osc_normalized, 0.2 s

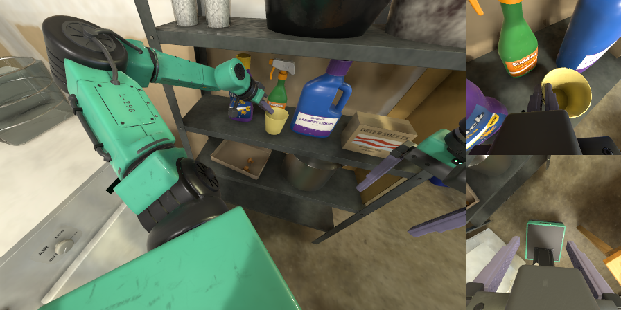R 388 47 443, 0 0 -100, 0 -100 0, 80. L 453 468 380, 72 1 -70, 18 -97 17, 4. Camera 89 72 708, 31 59 -75, 89 -46 0

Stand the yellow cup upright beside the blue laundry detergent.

[0.000, 0.000, 0.000, 0.000, 0.000, 0.000, -1.00, 0.010, 0.035, -0.045, 0.004, 0.018, 0.021, 1.00]
